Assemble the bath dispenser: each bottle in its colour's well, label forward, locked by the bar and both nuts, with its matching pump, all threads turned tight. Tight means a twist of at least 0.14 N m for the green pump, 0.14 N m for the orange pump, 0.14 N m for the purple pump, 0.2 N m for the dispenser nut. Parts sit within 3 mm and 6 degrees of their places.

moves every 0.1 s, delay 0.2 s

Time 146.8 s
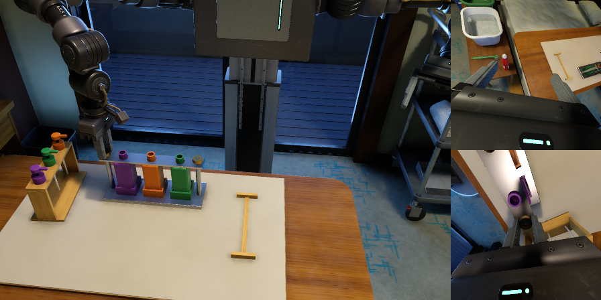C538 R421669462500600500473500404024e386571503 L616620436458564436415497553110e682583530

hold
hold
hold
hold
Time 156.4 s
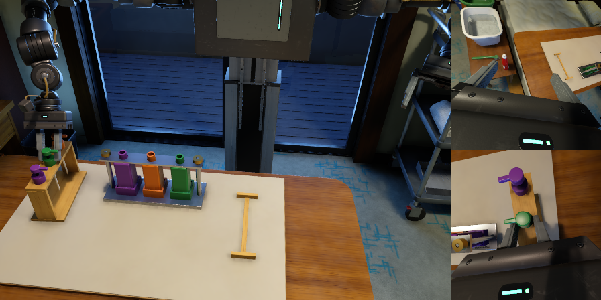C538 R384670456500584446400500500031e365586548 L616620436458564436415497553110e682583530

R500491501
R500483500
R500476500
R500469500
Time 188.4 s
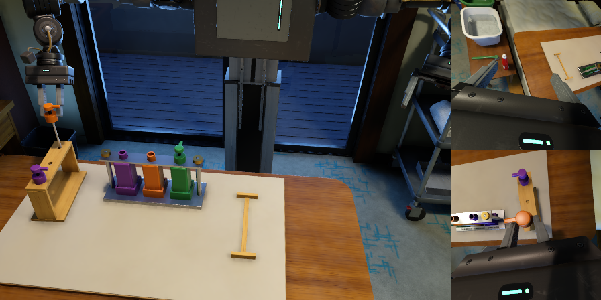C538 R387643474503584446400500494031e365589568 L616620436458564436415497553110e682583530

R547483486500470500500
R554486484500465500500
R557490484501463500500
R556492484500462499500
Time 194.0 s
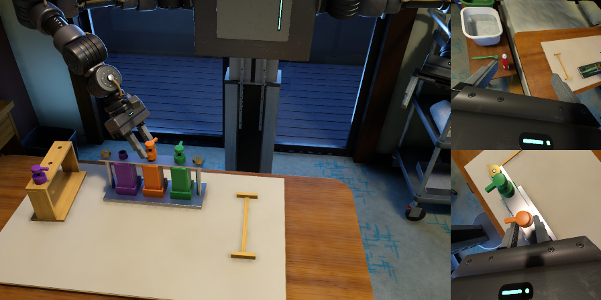C538 R451666459546584470446499416031e375586517 L616620436458564436415497553110e682584530

hold
R499499500
R497494503
R494489505500500500525
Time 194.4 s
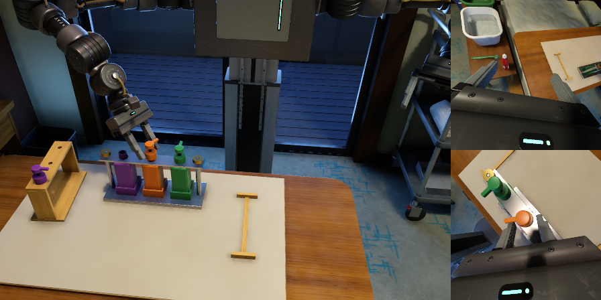C538 R451666459544584468442500419043e375587517 L616620436458564436415497553110e682584530

R493486506
R494486505
R496491503
R499496500500497501500
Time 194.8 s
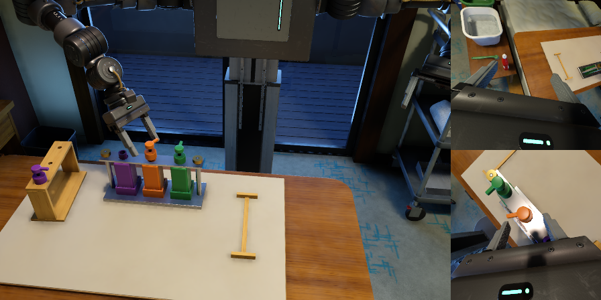C538 R449662461544584468442500419068e373584521 L616620436458564436415497553110e682584530

R507500495504483507500
R513501490508467515500e531476444
R512501491508457520500e542468435
R506501495506455522500
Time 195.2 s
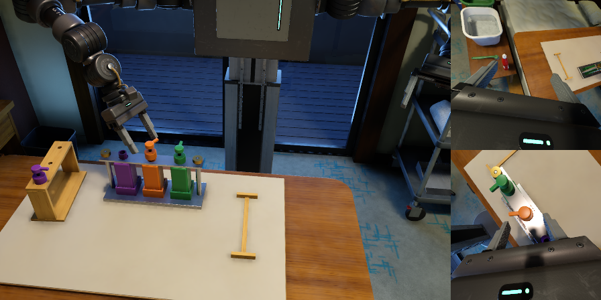C538 R450661460543587477454499411068e374583519 L616620436458564436415497553110e682584530

R502501499502456522500
R499501501499456522500
R498501502495456520500
R499501500494456517482e535479476
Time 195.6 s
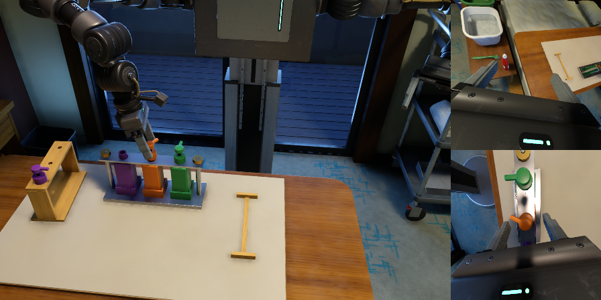C538 R452661458517599503521500402068e396569492 L617620436458564436415497553110e682584530

R500501500495456511500
R501501500497458505460
R500500501499472501460
R499500501500488500471
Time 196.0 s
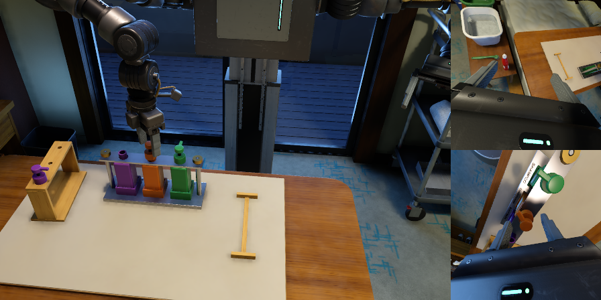C538 R452662458499600500568501426053e405564486 L617620436458564436415497553110e682583530

hold
hold
hold
R500500500500500500492
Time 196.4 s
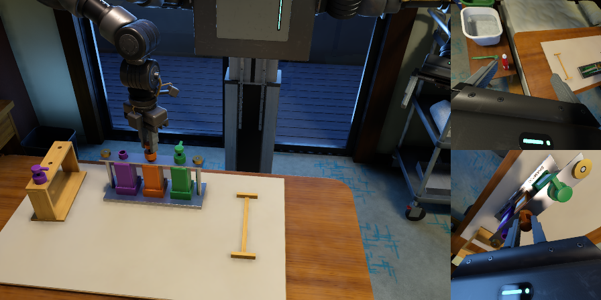C538 R452662459499600500580500440022e406563486 L616620436458564436415497553110e682583530

hold
hold
R500500500500523499500
R500501500500545500500
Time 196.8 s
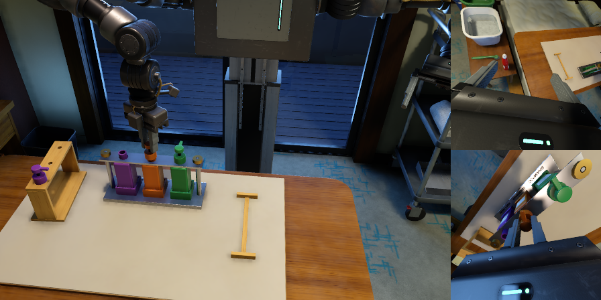C538 R452662459499600500580500440022e406563486 L616620436458564436415497553110e682583530

R500501500500558500500
R499501500500558500500e498505500
R499501500499559500500
R499501500499559500500
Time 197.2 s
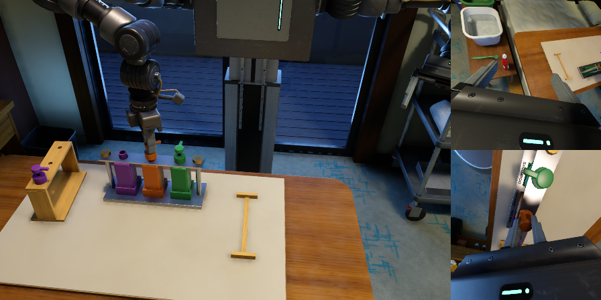C538 R452662458500600500533500406022e405565486 L616620436458564436415497553110e682583530

R500501500499559500500
R499501500499559500500e498504500
R499501500499559500500
R499501500499556500500
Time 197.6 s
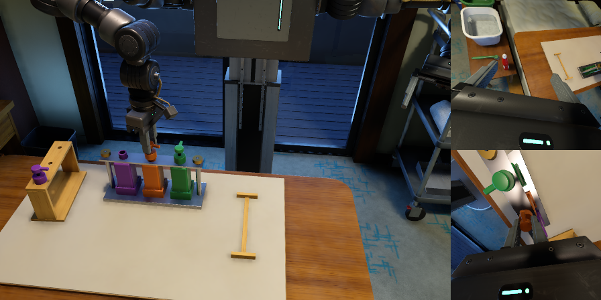C538 R452662458500600500446500416022e404568486 L616620436458564436415497553110e682583530

R499501500499544501500
R499501500499530501500
R499501500499521501500
R499501500500519501500
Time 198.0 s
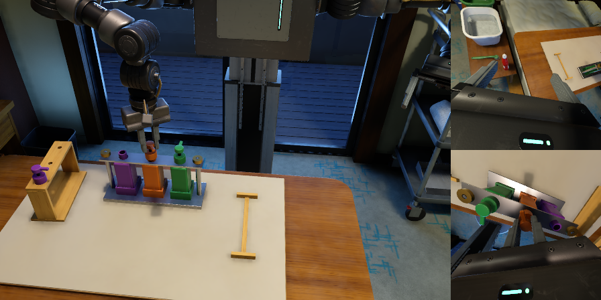C538 R452662458500600500407499462022e403569486 L616620436458564436415497553110e682583530

R499501500500520501500
R499501500500522501500e501499499
R499501501499534501500e505490499
R499501501499548501500
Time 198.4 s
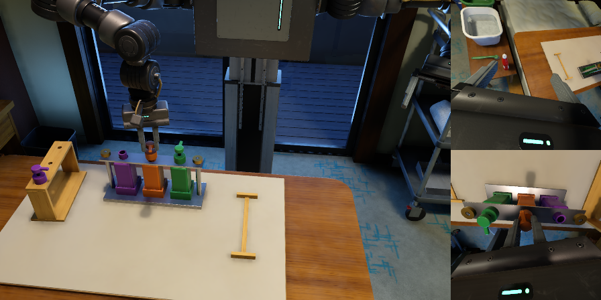C538 R452662458500600500401500489022e403570486 L616620436458564436415497553110e682583530

R499501501500557501500e501498499
R499501500500558500500
R499501500500559500500e500503499
R499501501500558500500e503496499
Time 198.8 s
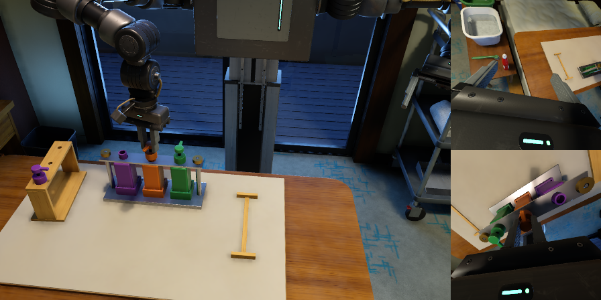C538 R452662458499600499418500557022e403569486 L616620436458564436415497553110e682583530

R499501501500559500500e506494498
R500501500500559500500
R500501500500559500500
R500501500500559500500e500504499
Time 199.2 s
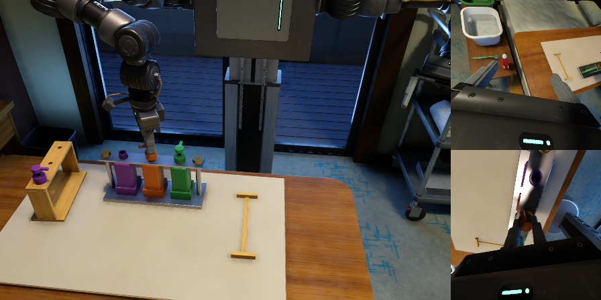C538 R452662458499600499473501596022e404568486 L616620436458564436415497553110e682583530

R499501500500559500500
R500501500500559500500e502498499
R500501500500559500500e503495499
R500501500499558500500
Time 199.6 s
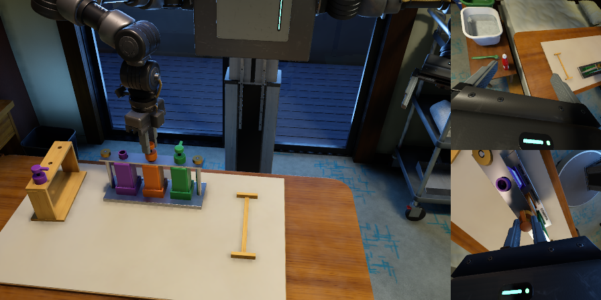C538 R452662459499600500560500580022e404569486 L616620436458564436415497553110e682584530

R500501500499559500500
R499501500499556500518e497504501
R499501499500537500500
hold
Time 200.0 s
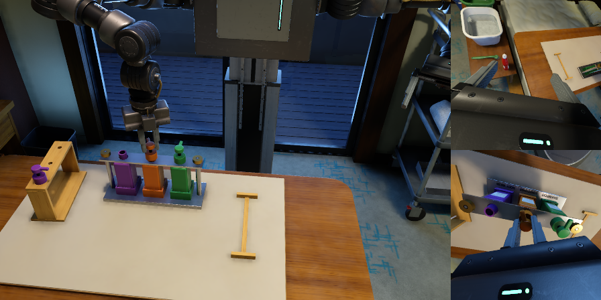C538 R452662459500600500599500515023e403570486 L616620436458564436415497553110e682583530

R501499500500503500500
R500499501499497500528
R500499500500478500500
R499500500500458500500
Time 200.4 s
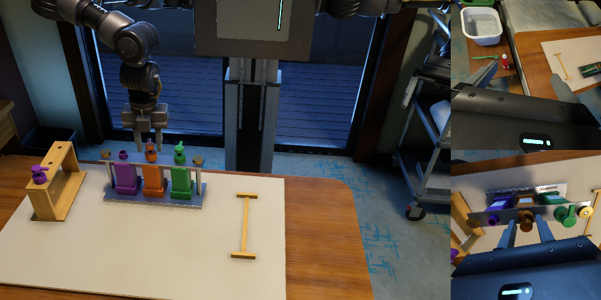C538 R452662459500600500600500502054e403570486 L616620436458564436415497553110e682583530

R500500500500447500500e504494499
R500500500500443500500
R500499500500443501500
R500500500500443501500
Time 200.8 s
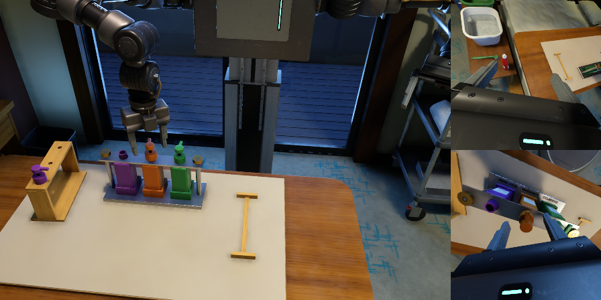C538 R452663459500600500585500553068e404569486 L616620436458564436415497553110e682583530

R500500500501443500500e504493499
R500500500501444500500
R500499500500444500500
R500500500500444500500
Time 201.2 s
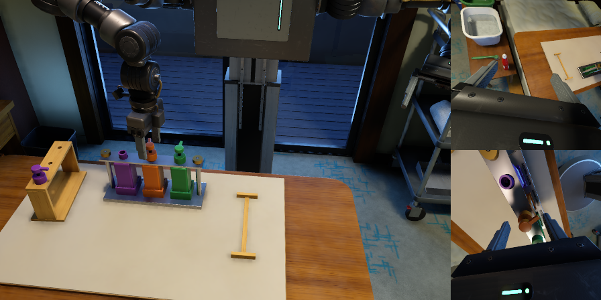C538 R452662459499600500522500598068e405567486 L616620436458564436415497553110e682583530

R500500500500443500500e504493500
R500500500500443501500
R500499500500444501500
R500500500501444500500
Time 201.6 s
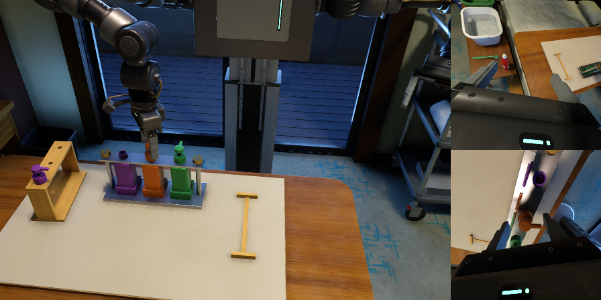C538 R452662458499600499439500580068e406563486 L616620436458564436415497553110e682584530

R499500500501443500500e502494500
R499500500500443500482
R500499500500444500500
R500500501500447500500e503493501
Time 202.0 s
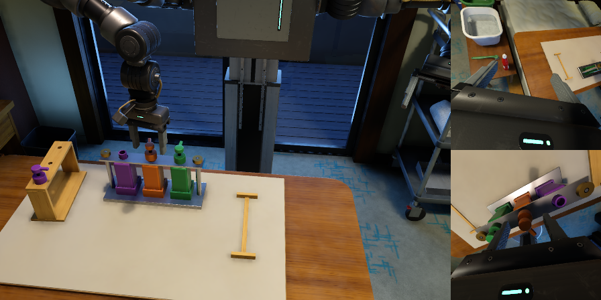C538 R452662458499600499401499515068e407561486 L616620436458564436415497553110e682583530

R501500500500465500500
hold
R500499500500497500500
R499499500500500500466
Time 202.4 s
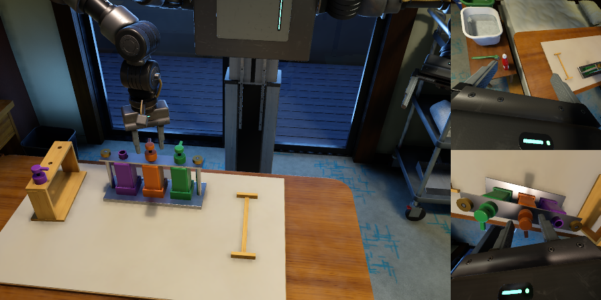C538 R452662458499600499406499465050e408559486 L616620436458564436415497553110e682583530

hold
hold
hold
hold
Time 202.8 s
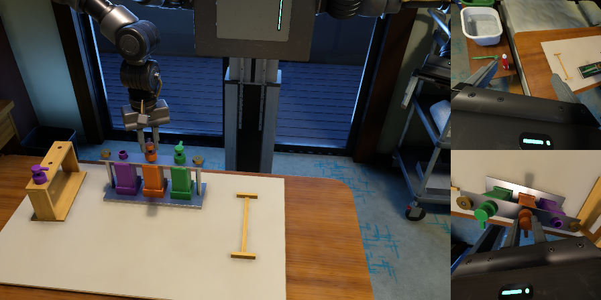C538 R452662458499600499406499465023e408559486 L616620436458564436415497553110e682583530

R500500500500500500492
hold
hold
R500500500500522500500
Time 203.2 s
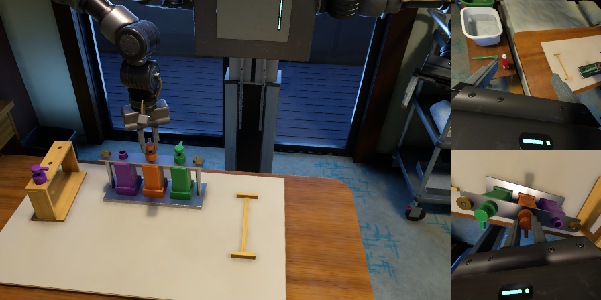C538 R452662458499600499406499465022e408559486 L616620436458564436415497553110e682583530

R500500500500543500500
R500501500500555499500
R500501500499556499500e496506501
R500501500499556499500
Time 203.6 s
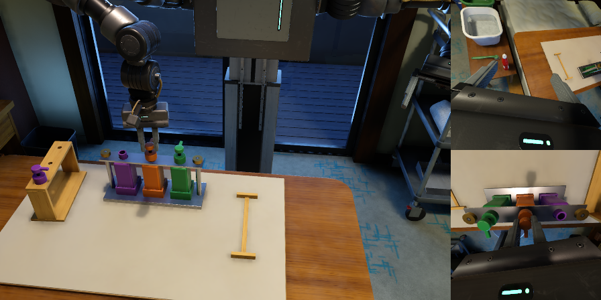C538 R452662458499600500401499510022e407561486 L616620436458564436415497553110e682583530

R500501500499556499500
R500501500499557499500
R500501500499557499500e498505500
R500501500499556499500
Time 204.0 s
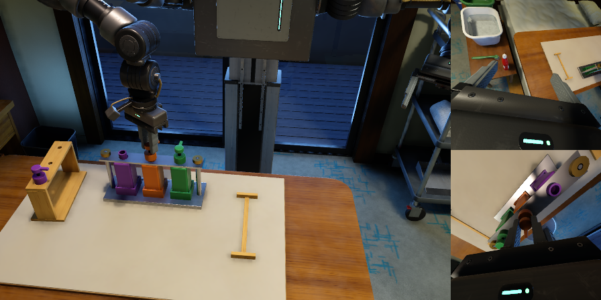C538 R452662459499600499436500577022e406564486 L616620436458564436415497553110e682584530

R500501500499557499500
R499501500499557499500
R499501500499556499500e497505501
R499501500499556500500
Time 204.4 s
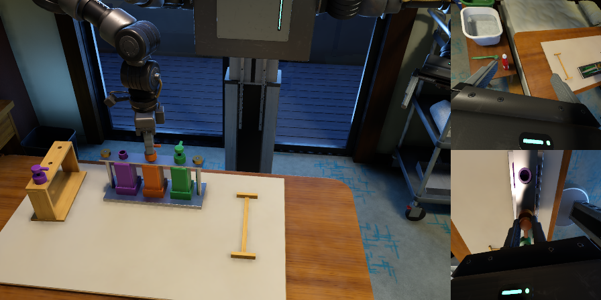C538 R452662458500600500508500600022e405566486 L616620436458564436415497553110e682583530

R499501501499556500500
R499501501499557500500
R499501501499556500500e499503500
R499501501499556500500
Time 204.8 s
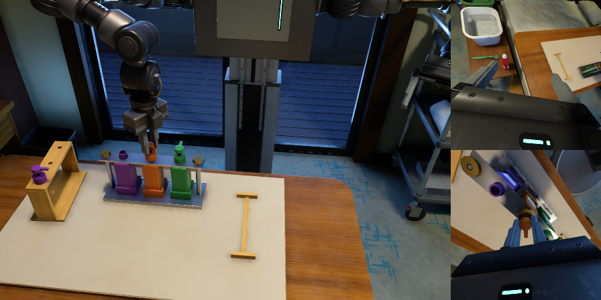C538 R452662458500600499575501566022e404568486 L617620436458564436415497553110e682583530

R499501501499553500518
R499501501500535500500
R499501501500515500500
hold
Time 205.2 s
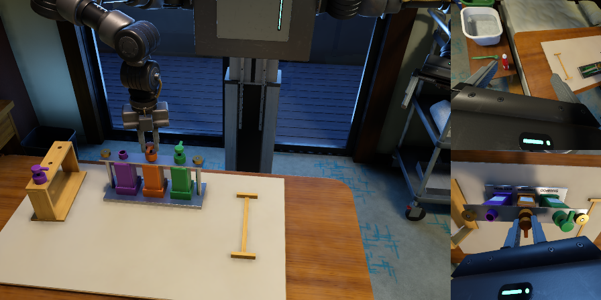C538 R452663458500600499600500505033e403570486 L616620436458564436415497553110e682583530

R500500500500497500528
R500499500500479500500
R500500500500459501500e502494500
R500500500500447501500
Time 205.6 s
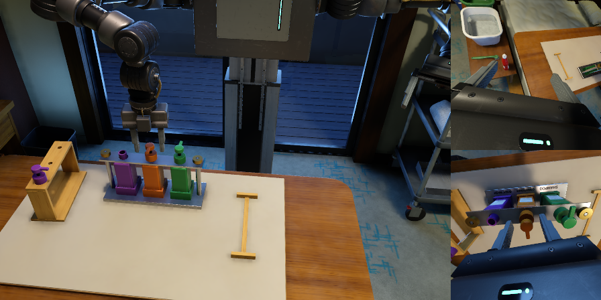C538 R452663458500600499599500512068e403570486 L616620436458564436415497553110e682583530

R500500500501445501500
R500499500501446501500e501493500
R500500500500445501500
R500500500500445500500
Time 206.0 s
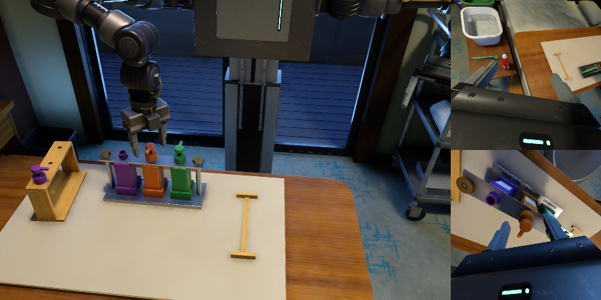C538 R452663458499600499566501575068e404568486 L616620436458564436415497553110e682584530

R500500501501445500500e502494500
R500499500501445501500
R500500500500445501500
R500500500500444501500
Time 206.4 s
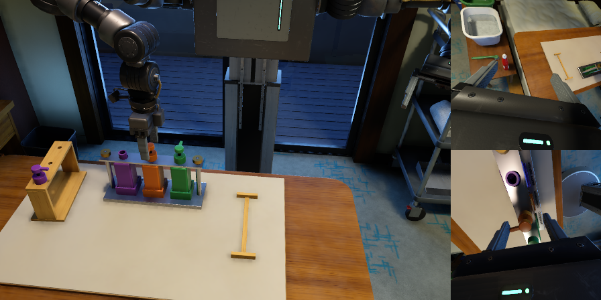C538 R452663458500600499498501600068e405565486 L616620436458564436415497553110e682583530

R500500500500445500500e503495500
R500500500501445500500
R499500501501445500500
R500500500500445501500e503492500
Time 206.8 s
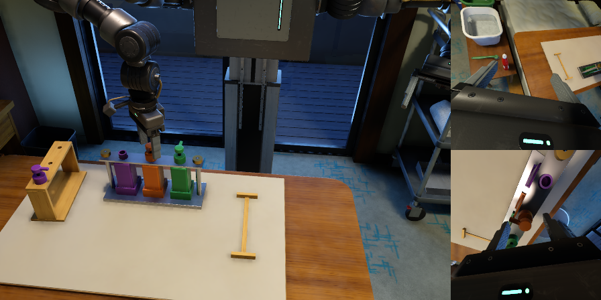C538 R452663458499600499437500577068e406564486 L616620436458564436415497553110e682583530

R500500500500445501482
R500500500500444501500
R500500500500448500500
R500500500500466500500
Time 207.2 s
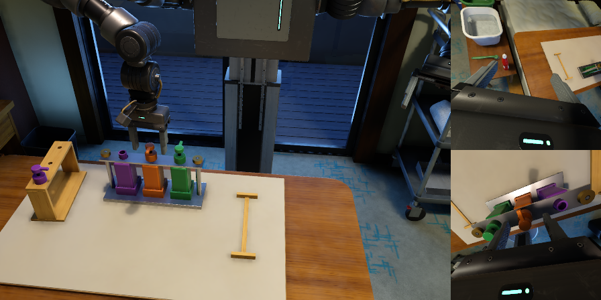C538 R452663458499600499401499513068e407562485 L616620436458564436415497553110e682583530

R500500500500485500500
hold
R500500500500500500466
hold
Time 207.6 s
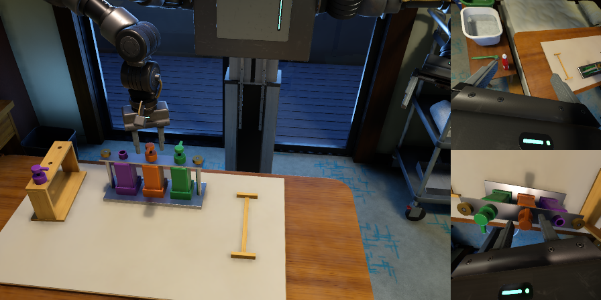C538 R452663458499600499404499473050e408561485 L616620436458564436415497553110e682583530

hold
hold
hold
R500500501500500500492
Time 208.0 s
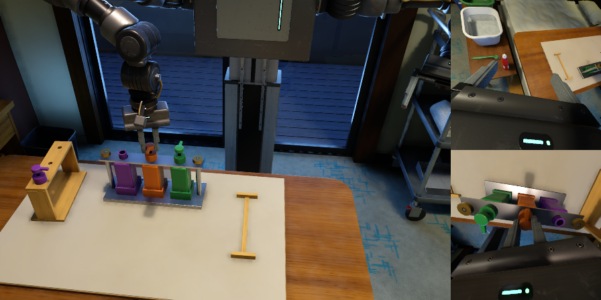C538 R452663458499600499404499473022e408561485 L616620436458564436415497553110e682583530

hold
hold
hold
R500500500500523499500e501499500
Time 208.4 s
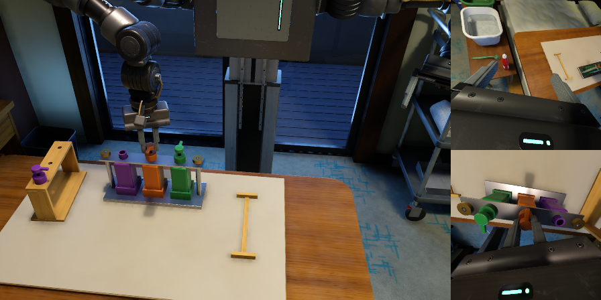C538 R452663458499600499404499473022e408561486 L616620436458564436415497553110e682583530

R500500500500546499500
R500500500500559499500
R500500500499560499500
R500500500499560499500e496506501
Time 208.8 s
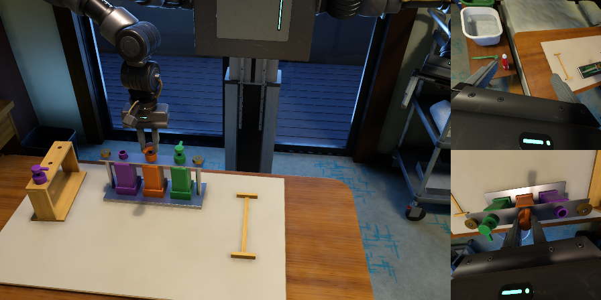C538 R452663459499600499402499522022e407562486 L616620436458564436415497553110e682583530

R500500500499560499500
R500500500499561499500
R500500500499561499500e496506501
R500500500499561499500
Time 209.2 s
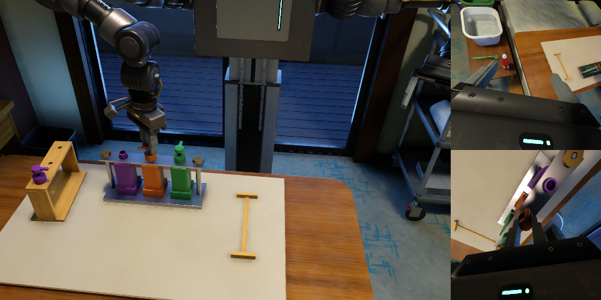C538 R452663459499600499441500581022e406564486 L616620436458564436415497553110e682583530

R499500500499560499500
R499500500498561499500e498504501
R499500500498560500500
R499500500499561500500
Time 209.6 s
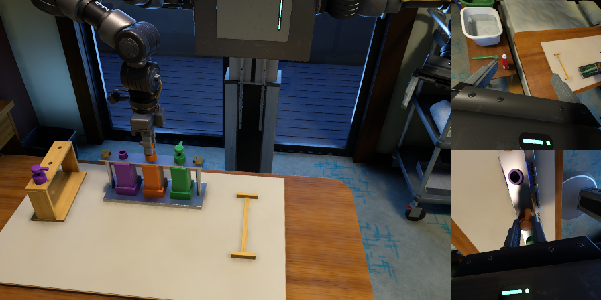C538 R452663458500600500519501598022e405567486 L616620436458564436415497553110e682583530

R499500501499558500500
R499500501499547500500
R499500501499535500500e500501500
R499500501499529500500
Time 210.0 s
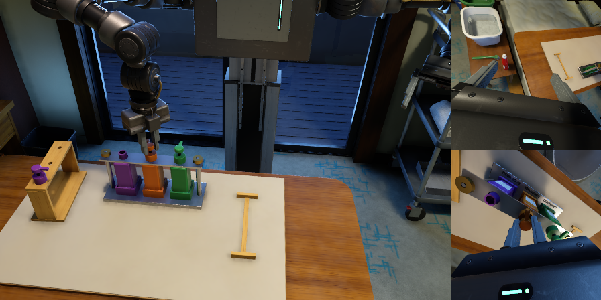C538 R452663458499600499587501549022e404569486 L616620436458564436415497553110e682583530

R499500501499526500500
R499500501500518500500
hold
hold
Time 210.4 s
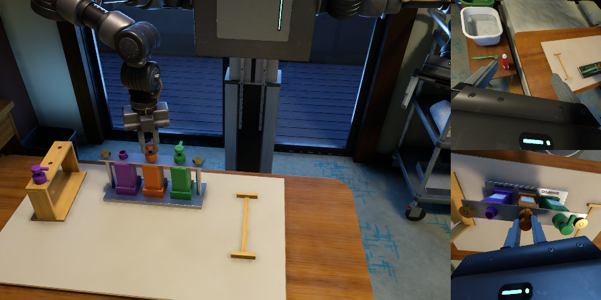C538 R452663458499600498598501520022e403570486 L616620436458564436415497553110e682584530

hold
R500500501500501500518
hold
hold
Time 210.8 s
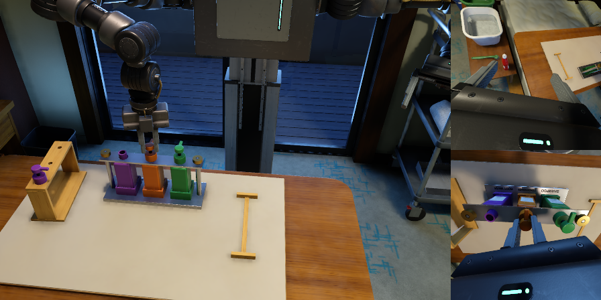C538 R452663458499600498599501516022e403570486 L616620436458564436415497553110e682583530

hold
R500498500
R500494499
R498488499500497500500
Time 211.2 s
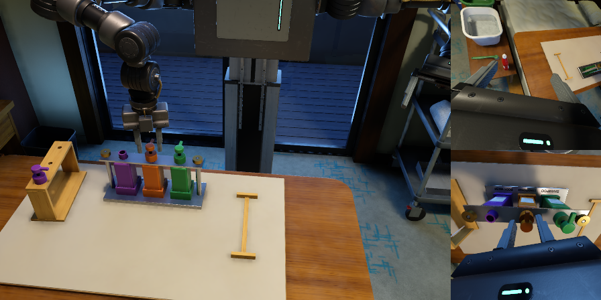C538 R452663459499600498599501515040e403570486 L616620436458564436415497553110e682584530

R495483499501493501500
R489481499502486501516
R483482499503478501500e498477509
R476486497504472501500e499475510
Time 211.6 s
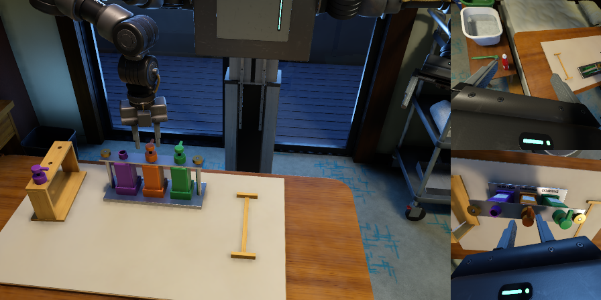C538 R450657458499600499597502525040e403566488 L616620436458564436415497553110e682583530

R472491496505467502500e500479508
R470496497505465503500e499491505
R469499496504463504500e500494503
R469501496503463505500
